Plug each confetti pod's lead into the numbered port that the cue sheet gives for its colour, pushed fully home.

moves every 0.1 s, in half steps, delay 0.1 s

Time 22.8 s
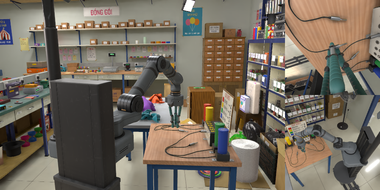C512 R558632626500600500596500529019e524530587

R581502441500502500500
R581506443500502498500
R579512449
R569522465
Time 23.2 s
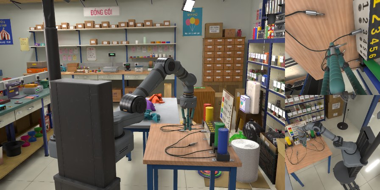C512 R574632615500600500596500528019e532532581

R554530481500502500500
R536526495
R520516498
R508506500
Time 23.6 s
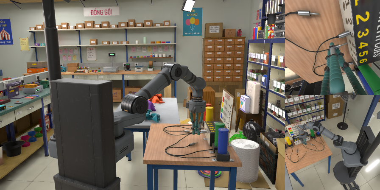C512 R584638611499600500596501528019e542540579

hold
R500500500
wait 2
R502500500
R506502500
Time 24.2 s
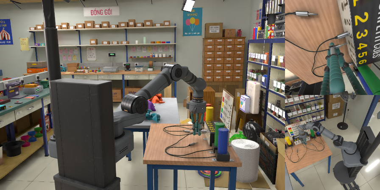C512 R585638610500600500596500528019e542540579

R510502498
R514500498
R518500498500500496500
R520500498500500492500
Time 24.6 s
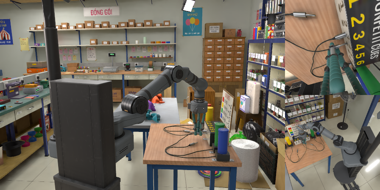C512 R587639610500600500596500527019e543542578

R520502498498500484500
R518502496498500478500
R528500494498500482500
R542500489498498490500
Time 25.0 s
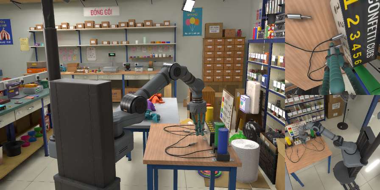C512 R589639610511599499596490527020e540539579

R558500485500498492500
R560502485500500490500
R560502483
R556502483
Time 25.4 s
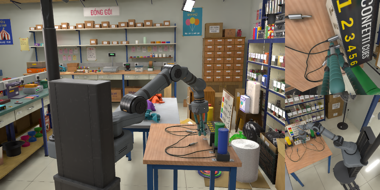C512 R593639609511599499595490528020e542541579

R548502483500500490500
R546502483
R534502489500500492500
R524502492500502494500
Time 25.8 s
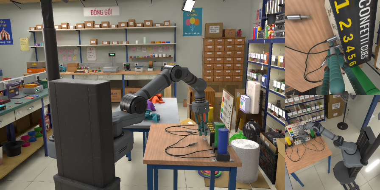C512 R594639609511599499595489529020e543542578

R514502496500502496500
R510502498500502498510
R508502500500502498504
hold
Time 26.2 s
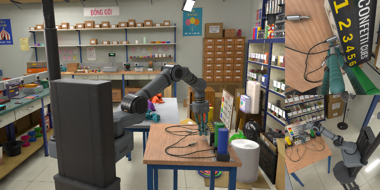C512 R595639609512599499595489528023e542541578

hold
R502502500500500500504
R498502500
R494502500
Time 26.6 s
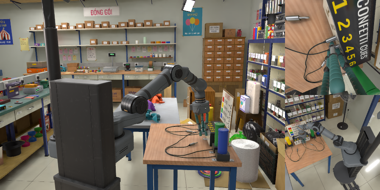C512 R594639609512599499596489527027e542541578

R494502500
R496500500
hold
hold
R496490500
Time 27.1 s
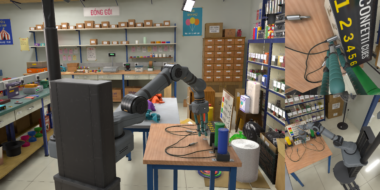C512 R594639609512599499596489527028e542540579

R490478500500498500510
R484466498500492500500
R476460494498486502500
R470468480498476504500
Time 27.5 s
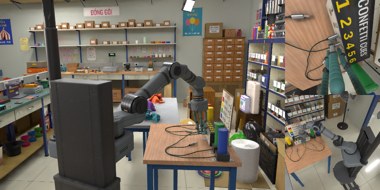C512 R592635609512599499595489530036e540537578

R464482467498470506500
R465494461498468508500
R467500461498466508500
R467504461498466508500
